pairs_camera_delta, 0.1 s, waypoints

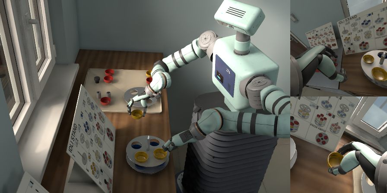R -39 82 1545, -11 95 31, -98 -15 12, 50, tips 13 8 104, 18 70 106, 4 71 105. L 100 190 1184, -26 57 78, 86 -23 45, 26, tips 14 -13 91, 13 -66 91, 5 -36 62. Base. Camera 1070, 5 -81 -58

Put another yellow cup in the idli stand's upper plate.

R: position x=+26 y=+28 z=-39 rotation rx=-0.3 ry=-0.5 rz=-0.3 grip=-14 thumb thumb_x=+1 thumb_y=+11 thumb_z=-1 index index_x=+0 index_y=-9 index_z=+0 middle middle_x=+0 middle_y=-4 middle_z=+0 | L: position x=+0 y=+0 z=+0 rotation rx=-0.1 ry=+0.7 rz=+0.5 grip=+1 thumb thumb_x=+0 thumb_y=+0 thumb_z=+0 index index_x=-1 index_y=+0 index_z=+0 middle middle_x=+0 middle_y=-1 middle_z=-1 | base forward=+0 left=+1 turn_left=+0.0
